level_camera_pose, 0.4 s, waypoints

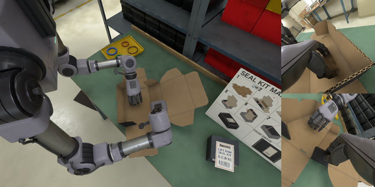R 43 763 335, 20 98 2, -15 1 99, 0, tips 16 39 123, 21 51 125, 5 50 125, -10 44 120, -28 49 110. L -103 825 478, 0 100 0, -14 0 99, 63, tips 16 -10 124, 24 -88 125, 5 -87 124, -14 -87 122, -37 -88 109. Base. Camera 841, -5 85 52, 100 6 0
R511691334520598502485501599000t500500500i500500500m500500500r500500500l500500500 L474706369500600500486500599063t500500500i500500500m500500500r500500500l500500500 B500500500

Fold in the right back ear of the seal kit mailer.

R500695332531595506481500598000t504534482i498479489m500489494r500504502 L474709370500600502485498599063t499502500i500501500m500500501l501501500
